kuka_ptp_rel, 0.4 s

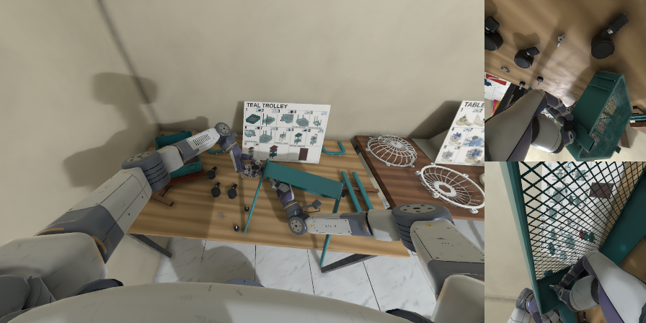R joints 53 36 -115 87 -81 -69 -95, 538 -76 135, 37 81 45, 92 -28 -26, 0, tips 15 39 124, 16 53 126, 6 44 65, -10 43 58, -21 41 52. L joints 64 14 -77 45 125 -88 111, 552 -33 147, -29 -96 0, 48 -15 87, 14, tips 15 -32 124, 24 -61 126, 6 -61 125, -10 -40 61, -20 -39 55. Torso joints 690. Base. Head 5 49. Camera 128 6 678, 65 5 -76, 8 -100 0

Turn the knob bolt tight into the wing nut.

R: PTP_REL {A1 -0.02, A2 -0.03, A3 0.00, A4 -0.05, A5 -0.01, A6 0.00, A7 0.02}
R: SET_thumb({thumb_x -1.3, thumb_y -0.9, thumb_z 0.9})
L: PTP_REL {A1 -3.40, A2 8.66, A3 1.77, A4 17.34, A5 -6.02, A6 17.70, A7 -10.88}
L: GRIP(0.3)
L: SET_ring({ring_x 0.1, ring_y -0.9, ring_z -3.4})
L: SET_little({little_x -0.5, little_y 0.2, little_z -1.6})
